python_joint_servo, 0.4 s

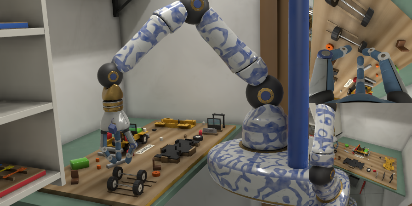R joints -16 32 25 101 -16 51 49, 438 270 83, -1 -1 -100, 100 -1 -1, 25, tips 0 -33 146, 12 7 146, -12 7 146. Torso joints 485. Base. Camera -203 1212 471, 46 -86 -20, -89 -46 -6
arm.servo_j([-0.288, 0.561, 0.436, 1.762, -0.287, 0.897, 0.858])
arm.gripper.move(0.025)
arm.move_thumb(0.000, -0.033, 0.146)
arm.move_index(0.012, 0.007, 0.146)
arm.move_middle(-0.012, 0.007, 0.146)
torso.move(0.485)
base.move(0.000, 0.000, 0.000)

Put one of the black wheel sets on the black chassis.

arm.servo_j([-0.282, 0.598, 0.429, 1.715, -0.293, 0.901, 0.839])
arm.gripper.move(0.024)
arm.move_thumb(0.000, -0.034, 0.146)
